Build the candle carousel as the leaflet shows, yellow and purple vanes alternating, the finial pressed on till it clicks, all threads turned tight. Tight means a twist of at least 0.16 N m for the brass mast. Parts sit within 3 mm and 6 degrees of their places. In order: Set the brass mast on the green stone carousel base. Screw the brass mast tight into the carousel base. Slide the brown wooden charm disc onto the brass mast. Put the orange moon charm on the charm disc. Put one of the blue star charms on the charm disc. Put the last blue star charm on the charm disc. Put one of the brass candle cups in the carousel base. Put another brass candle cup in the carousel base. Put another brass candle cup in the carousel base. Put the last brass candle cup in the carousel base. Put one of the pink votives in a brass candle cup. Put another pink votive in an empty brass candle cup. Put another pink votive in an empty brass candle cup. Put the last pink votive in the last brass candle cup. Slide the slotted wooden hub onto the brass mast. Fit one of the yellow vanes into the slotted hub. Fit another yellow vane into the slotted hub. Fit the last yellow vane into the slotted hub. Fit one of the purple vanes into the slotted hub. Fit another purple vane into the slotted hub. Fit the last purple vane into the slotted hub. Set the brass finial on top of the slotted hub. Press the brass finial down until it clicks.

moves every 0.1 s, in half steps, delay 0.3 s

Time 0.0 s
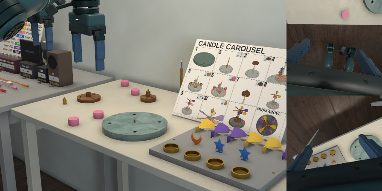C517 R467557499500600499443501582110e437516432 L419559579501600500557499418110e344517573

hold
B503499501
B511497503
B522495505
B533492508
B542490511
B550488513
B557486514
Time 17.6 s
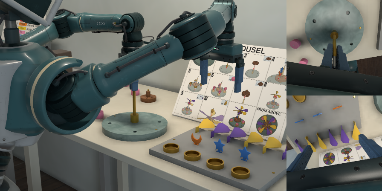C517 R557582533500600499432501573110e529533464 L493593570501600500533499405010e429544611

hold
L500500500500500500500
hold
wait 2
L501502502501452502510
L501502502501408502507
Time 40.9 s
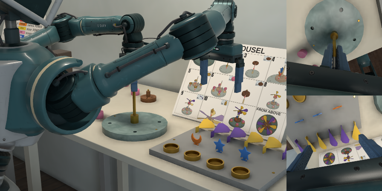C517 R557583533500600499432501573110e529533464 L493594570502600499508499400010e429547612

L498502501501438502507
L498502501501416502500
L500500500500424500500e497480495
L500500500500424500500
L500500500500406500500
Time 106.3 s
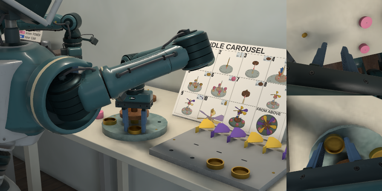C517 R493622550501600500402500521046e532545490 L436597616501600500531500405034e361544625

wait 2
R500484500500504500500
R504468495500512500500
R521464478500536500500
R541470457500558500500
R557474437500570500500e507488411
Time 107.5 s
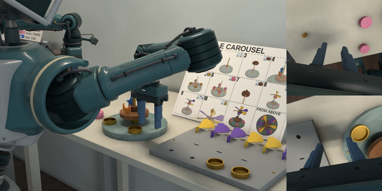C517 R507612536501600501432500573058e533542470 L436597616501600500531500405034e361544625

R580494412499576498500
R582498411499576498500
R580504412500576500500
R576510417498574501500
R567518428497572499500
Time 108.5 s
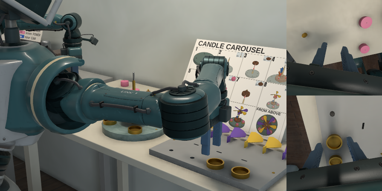C517 R546614493500600500558500581058e521562423 L436597616501600500531500405034e361544625

hold
hold
R501512502
R501524502
R500526500
R500520500
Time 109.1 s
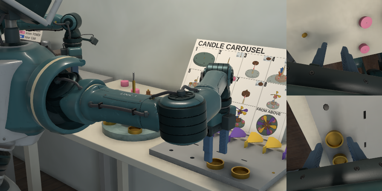C517 R548617491501600500568500574058e520563421 L436597616501600500531500405034e361544625

R498514501
R500508500
R500504500
hold
hold
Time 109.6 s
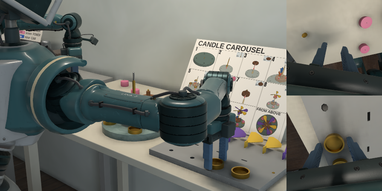C517 R548623492501600500568500574058e521564422 L436597616501600500531500405034e361544625

R500500500500500500460
R500500500500500500460
R500500500500500500460
R501500502500500500490
R501500502500500500490
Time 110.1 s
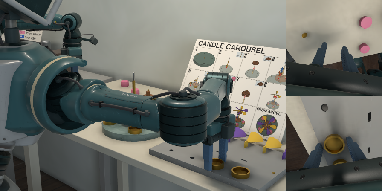C517 R548623492501600500567500574052e521564422 L436597616501600500531500405034e361544625

R500500500500500500490
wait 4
R500476500
R499454503500504500500
R492450520500524500500
R482460541500548500500
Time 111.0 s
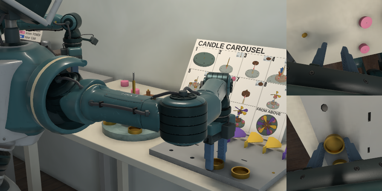C517 R548623492501600499567500574046e521564422 L436597616501600500531500405034e361544625

R469468572500566500500
R459476596500576500500
R451482613500578500500
R448486620501578502500e536444611
R448488623503578501500
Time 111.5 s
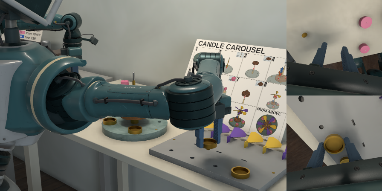C517 R543612503501600499590500543046e525559428 L436597616501600500531500405034e361544625

R449490624502578499500
R448496623502578499500
R448500623503578501500e497468628
R448504623503580501500e486472625
R450510619503580501500e478482624
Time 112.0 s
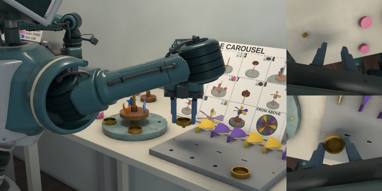C517 R529609535501600498596499472046e533545458 L436597616500600500531500405034e361544625

R457522607502578499500
R463528591502572499500
R476532560503558501500
R490530531503540501500
R499520513500522500500
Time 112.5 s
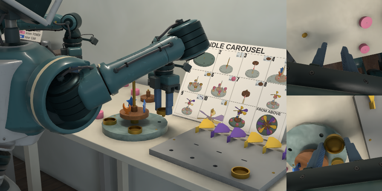C517 R516612566500600498553499415046e529539492 L436597616501600500531500405034e361544625

hold
hold
hold
hold
hold
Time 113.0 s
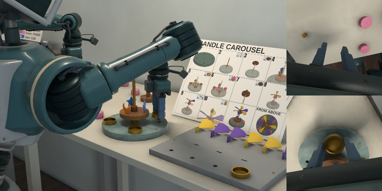C517 R513618572500600499530499405046e526541502 L436597616501600500531500405034e361544625

R502502499
R502506499
R503510501
R503512501
R500512500
R500512500
R500512500
R500510500
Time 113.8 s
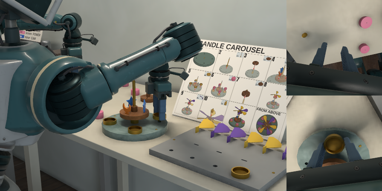C517 R514619572500600499530499405046e526542502 L436597616501600500531500405034e361544625

R500510500
R500508500
hold
hold
R500504500500500500510
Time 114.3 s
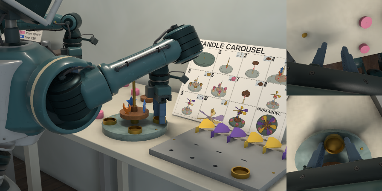C517 R513622572500600499530499405046e527544502 L436597616501600500531500405034e361544625

R500504500500500500508
hold
hold
hold
R500500500
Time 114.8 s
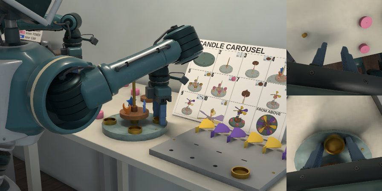C517 R513623572500600499530499405054e527544502 L436597616501600500531500405034e361544625

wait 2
R500482500
R503464493500498500500
R514456471499492503500
R526460446497486507500
R541470419496484508500
R551480400497484507500e524496399
R554490391497484507500e519502393
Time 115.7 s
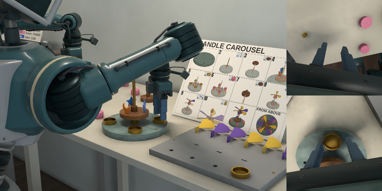C517 R515617569499600499533499405054e527542499 L436597616501600500531500405034e361544625

R556496390496484508504e515512393
R557500389496486508500e508518398
R557502389496486508500
R554504388495484506500
R556506390495484506500
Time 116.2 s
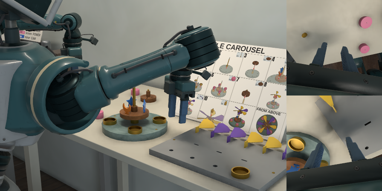C517 R528612544493600496546499411058e533542472 L436597616501600500531500405034e361544625

R556508390495486506500
R557510389495486506500
R557510389493484504500e478524433
R556510390493484504500
R553510394493484504500
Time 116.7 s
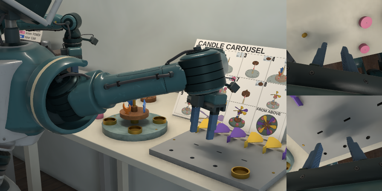C517 R543613514487599491558500419058e532550447 L436597616501600500531500405034e361544625

R551512400493484504500
R539508423493486504500
R527506448493488504500
R515502475
hold
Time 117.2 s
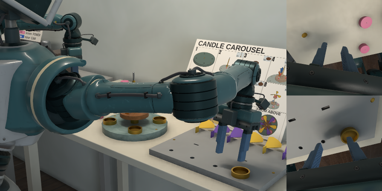C517 R558616485484597484570500428058e526557431 L436597616501600500531500405034e361544625

hold
hold
hold
R500512500
R500524500
